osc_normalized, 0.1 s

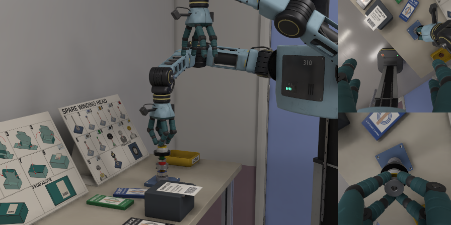R 528 -219 155, 0 1 -100, 29 -96 -1, 8, tips 19 -12 131, 19 12 130, -19 8 131, -19 -5 130. L 469 -72 458, 0 0 -100, 0 -100 0, 112, tips 19 66 131, 19 -66 131, -19 -66 131, -19 66 131. Base. Camera 1129 1090 498, -43 -89 -17, -90 43 -1

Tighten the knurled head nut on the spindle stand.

[-0.001, 0.001, -0.002, -0.002, 0.000, -0.341, 1.00, 0.000, 0.000, 0.000, 0.000, 0.000, 0.000, 0.000, 0.000, 0.000, 0.000, 0.006, 0.002, 0.000, 0.000, 0.000, 0.000, 0.000, 0.000, -1.00, 0.000, 0.000, 0.000, 0.000, 0.000, 0.000, 0.000, 0.000, 0.000, 0.000, 0.000, 0.000, 0.000, 0.000, 0.000]
